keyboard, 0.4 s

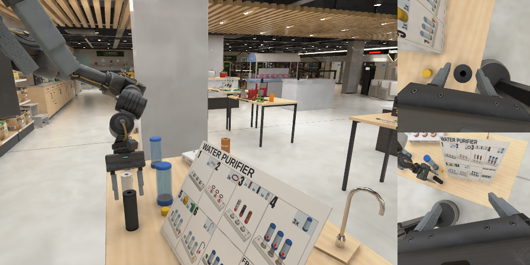R -189 -5 310, 32 86 39, 78 0 -63, 110. L -208 362 656, 16 89 -42, -94 0 -35, 60. Base. Camera 480, 0 26 97, 100 0 0

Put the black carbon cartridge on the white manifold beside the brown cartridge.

L> d2 f21 s4
